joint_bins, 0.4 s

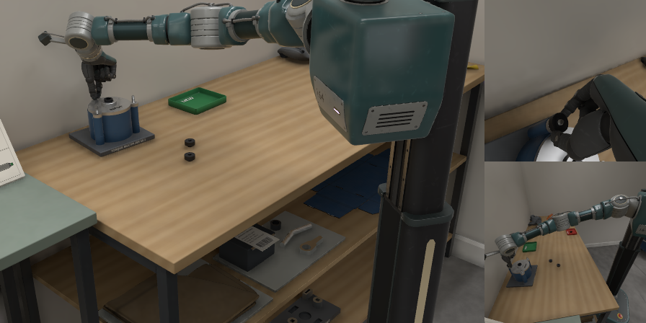R joints 54 63 -47 47 34 -88 91, 471 -702 117, -1 0 -100, -36 -93 0, 10, tips 16 29 124, 15 64 125, 7 45 62, -10 43 56, -22 41 51. Torso joints 744. Base. Camera 515 959 731, -23 -86 -45, -97 26 1

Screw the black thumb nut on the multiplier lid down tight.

128 128 128 128 128 128 128 0 126 115 135 125 142 137 128 128 128 128 128 128 128 128 128 128 128 128 128
